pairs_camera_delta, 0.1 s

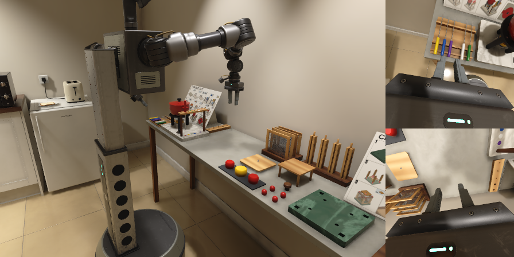R 237 -154 1372, 1 94 33, -57 -27 78, 40. L -367 -183 1799, 54 62 57, 52 28 -81, 21. Base. Camera 587, 0 -94 -33

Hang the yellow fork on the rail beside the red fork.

R: position x=+2 y=+1 z=+1 rotation rx=-0.1 ry=+0.0 rz=+0.1 | L: position x=-15 y=+12 z=+17 rotation rx=+1.7 ry=+1.1 rz=-3.0 | base forward=+0 left=+0 turn_left=+0.0
